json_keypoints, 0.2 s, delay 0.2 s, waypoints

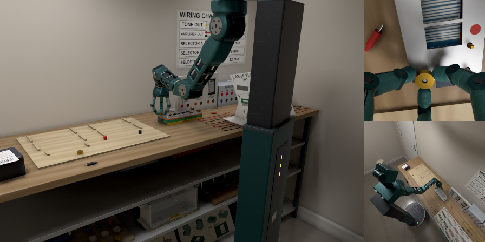R 572 -200 60, 0 0 -100, -59 81 0, 25, tips 0 -21 152, 18 11 152, -17 10 152. Base. Camera -476 1026 503, 57 -77 -29, -80 -60 2
{"arm": {"points": [571.4, -200.3, 180.4, 584.7, -217.9, 60.3, 558.4, -181.7, 60.5], "thumb": [0.0, -21.1, 151.7], "index": [18.3, 10.6, 151.5], "middle": [-17.1, 9.9, 151.8]}, "base": [0.0, 0.0, 0.000]}

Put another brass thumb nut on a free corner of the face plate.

{"arm": {"points": [570.7, -201.3, 178.2, 580.4, -217.9, 58.1, 561.0, -183.6, 58.2], "thumb": [0.0, 9.1, 133.4], "index": [-19.8, -11.6, 121.1], "middle": [20.2, -11.5, 120.8]}}
